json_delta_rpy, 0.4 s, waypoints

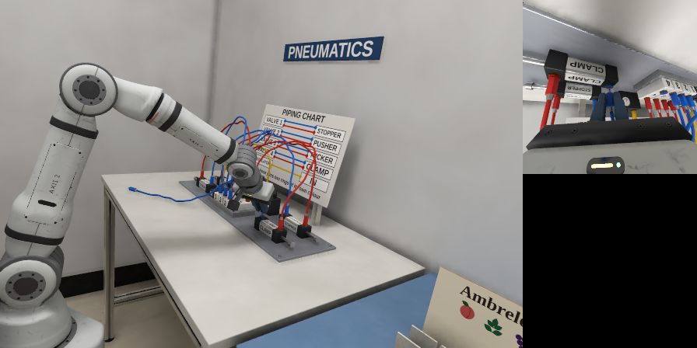R 557 -306 900, 68 -4 -74, 6 100 0, 13. Base. Camera -343 -658 1240, 90 37 -24, 40 -91 11

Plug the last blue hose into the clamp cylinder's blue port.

{"arm": {"position": {"x": -0.1, "y": 0.0, "z": -17.7}, "grip": 0.00}, "base": {"forward": -0.2, "left": 0.0, "turn_left": 0.0}}
